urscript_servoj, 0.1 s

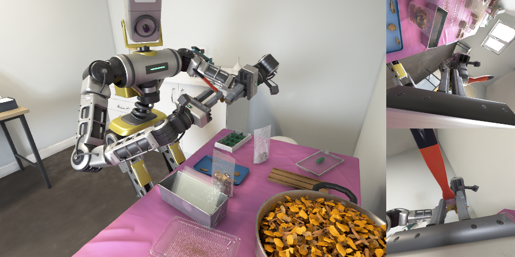R joints 24 31 -25 110 136 -41 -60, 433 -36 321, 16 92 36, 97 -7 -25, 25. L joints 59 26 -38 89 110 -82 57, 458 9 293, -18 -89 -42, 19 -45 87, 8. Torso joints 352. Base. Camera 845 -591 520, -62 66 -42, 74 67 -4
servoj([0.4223, 0.5459, -0.4394, 1.9183, 2.3712, -0.7226, -1.0502]) # right
rq_move(197) # right
servoj([1.0289, 0.4513, -0.6585, 1.5490, 1.9144, -1.4305, 0.9973]) # left
rq_move(237) # left
set_torso([0.352])
set_base([0.000, 0.000, 0.0000])

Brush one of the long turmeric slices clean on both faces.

servoj([0.4112, 0.5372, -0.4505, 1.9173, 2.3681, -0.7188, -1.0690]) # right
rq_move(220) # right
rq_move(238) # left
set_base([0.000, 0.000, -0.0002])
